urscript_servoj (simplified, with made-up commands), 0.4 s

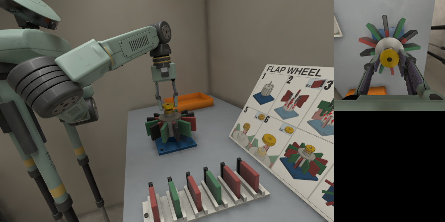R joints 83 110 -63 117 -59 103 141, 571 -112 170, 0 0 -100, -99 14 0, 45. Torso joints 619. Base. Camera 464 -685 349, 16 93 -34, 97 -22 -14
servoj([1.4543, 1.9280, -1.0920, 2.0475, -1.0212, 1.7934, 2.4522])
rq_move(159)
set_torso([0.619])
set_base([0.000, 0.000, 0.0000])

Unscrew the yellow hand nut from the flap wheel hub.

servoj([1.4267, 1.8840, -1.0681, 2.0438, -1.0435, 1.8408, 1.5735])
rq_move(179)
set_torso([0.617])
